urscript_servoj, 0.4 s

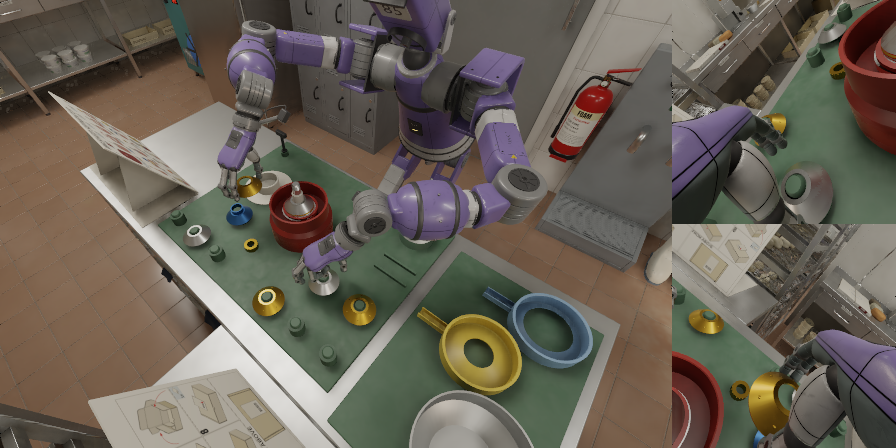R joints 139 43 -100 99 75 -66 53, 606 -140 1034, 2 0 -100, 99 13 2, 72, tips 15 5 124, 24 92 125, 6 92 125, -10 40 63. L joints 113 42 -82 88 77 -56 11, 628 127 928, 1 0 -100, -82 58 -1, 86, tips 15 4 124, 24 -97 125, 6 -97 126, -10 -40 66. Torso joints 378. Base. Camera 892 434 1585, -46 -44 -77, -66 75 -4
servoj([2.4326, 0.7567, -1.7529, 1.7217, 1.3051, -1.1480, 0.9237]) # right
rq_move(64) # right
set_thumb([0.015, 0.005, 0.124]) # right
set_index([0.024, 0.092, 0.125]) # right
set_middle([0.006, 0.092, 0.125]) # right
set_ring([-0.010, 0.040, 0.063]) # right
servoj([1.9659, 0.7416, -1.4295, 1.5277, 1.3500, -0.9696, 0.1932]) # left
rq_move(27) # left
set_thumb([0.015, 0.004, 0.124]) # left
set_index([0.024, -0.097, 0.125]) # left
set_middle([0.006, -0.097, 0.126]) # left
set_ring([-0.010, -0.040, 0.066]) # left
set_torso([0.378])
set_base([0.000, 0.000, 0.0000])

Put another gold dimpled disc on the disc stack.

servoj([2.4832, 0.6863, -1.6796, 1.8662, 1.3982, -1.1681, 0.8971]) # right
rq_move(102) # right
set_thumb([0.015, 0.008, 0.124]) # right
set_index([0.024, 0.091, 0.126]) # right
set_middle([0.006, 0.089, 0.125]) # right
servoj([1.9676, 0.7414, -1.4291, 1.5286, 1.3496, -0.9707, 0.1947]) # left
set_thumb([0.015, 0.003, 0.124]) # left
set_middle([0.006, -0.098, 0.126]) # left
